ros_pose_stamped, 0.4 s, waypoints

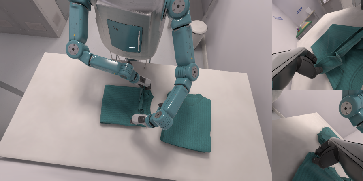R 310 177 77, 0 0 -100, -13 99 0, 0, tips 17 40 123, 22 55 125, 5 54 124. L 534 208 81, 0 0 -100, -19 98 0, 1, tips 16 -41 122, 21 -57 125, 4 -57 125. Base. Camera 672 225 860, -38 -11 -92, -29 96 1
right_pose: {position: {x: 0.3104, y: 0.1765, z: 0.0768}, orientation: {x: -0.064, y: 0.998, z: 0.000, w: 0.002}}
right_gripper: {position: 0.0000}
right_thumb: {thumb_x: 0.0168, thumb_y: 0.0399, thumb_z: 0.1233}
right_index: {index_x: 0.0223, index_y: 0.0551, index_z: 0.1250}
right_middle: {middle_x: 0.0051, middle_y: 0.0542, middle_z: 0.1242}
left_pose: {position: {x: 0.5338, y: 0.2081, z: 0.0807}, orientation: {x: -0.095, y: 0.995, z: 0.002, w: 0.002}}
left_gripper: {position: 0.0009}
left_thumb: {thumb_x: 0.0158, thumb_y: -0.0409, thumb_z: 0.1223}
left_index: {index_x: 0.0207, index_y: -0.0570, index_z: 0.1251}
left_middle: {middle_x: 0.0043, middle_y: -0.0567, middle_z: 0.1246}
base: {forward: 0.0000, left: 0.0000, turn_left: 0.000}

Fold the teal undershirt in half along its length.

right_pose: {position: {x: 0.3137, y: 0.1574, z: 0.0944}, orientation: {x: -0.064, y: 0.998, z: 0.000, w: 0.002}}
right_thumb: {thumb_x: 0.0185, thumb_y: 0.0658, thumb_z: 0.1112}
right_index: {index_x: 0.0192, index_y: 0.0375, index_z: 0.1165}
right_middle: {middle_x: 0.0051, middle_y: 0.0460, middle_z: 0.1200}
left_pose: {position: {x: 0.5378, y: 0.1886, z: 0.0969}, orientation: {x: -0.099, y: 0.995, z: 0.002, w: 0.002}}
left_gripper: {position: 0.0000}
left_thumb: {thumb_x: 0.0184, thumb_y: -0.0633, thumb_z: 0.1119}
left_index: {index_x: 0.0198, index_y: -0.0384, index_z: 0.1168}
left_middle: {middle_x: 0.0047, middle_y: -0.0479, middle_z: 0.1205}
base: {forward: -0.0001, left: 0.0002, turn_left: 0.000}
